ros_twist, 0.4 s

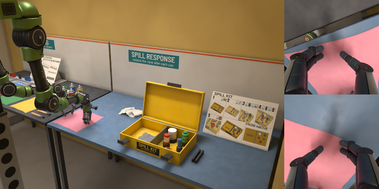R 513 -126 847, 0 0 -100, -91 -41 0, 41, tips 0 -30 145, 12 28 146, -12 28 147. L 526 102 847, 0 0 -100, 90 -44 0, 41, tips 0 30 146, 12 -28 147, -12 -28 147. Base. Camera -692 -1367 1736, 78 49 -38, 53 -85 -1

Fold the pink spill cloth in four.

right_twist: {linear: {x: -0.002, y: -0.001, z: -0.016}, angular: {x: 0.00, y: 0.00, z: 0.00}}
right_gripper: {position: 0.041}
right_thumb: {thumb_x: 0.000, thumb_y: 0.000, thumb_z: 0.000}
right_index: {index_x: 0.000, index_y: 0.000, index_z: 0.000}
right_middle: {middle_x: 0.000, middle_y: 0.000, middle_z: 0.000}
left_twist: {linear: {x: -0.001, y: -0.001, z: -0.015}, angular: {x: 0.00, y: 0.00, z: 0.00}}
left_gripper: {position: 0.041}
left_thumb: {thumb_x: 0.000, thumb_y: 0.000, thumb_z: 0.000}
left_index: {index_x: 0.000, index_y: 0.000, index_z: 0.000}
left_middle: {middle_x: 0.000, middle_y: 0.000, middle_z: 0.000}
cmd_vel: {linear: {x: 0.000, y: 0.000}, angular: {z: 0.000}}
